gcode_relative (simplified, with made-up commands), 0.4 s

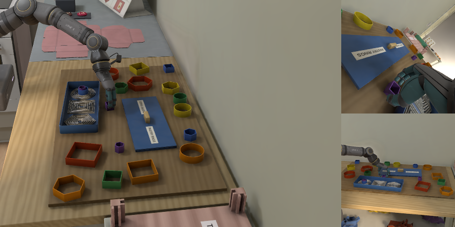R 568 -254 899, 0 0 -100, 20 -98 0, 35, tips 13 16 104, 18 63 105, 3 63 105. Base. Camera 513 -1652 1661, 17 85 -50, 98 -18 3

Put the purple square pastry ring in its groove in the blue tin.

G91 G1 X0.3 Y0.2 Z-2.1 A0.0 B0.0 C0.0 S30.8
M100 (thumb) -0.1 3.3 0.0
M100 (index) 0.0 -3.2 0.0
M100 (middle) 0.0 -3.1 0.0
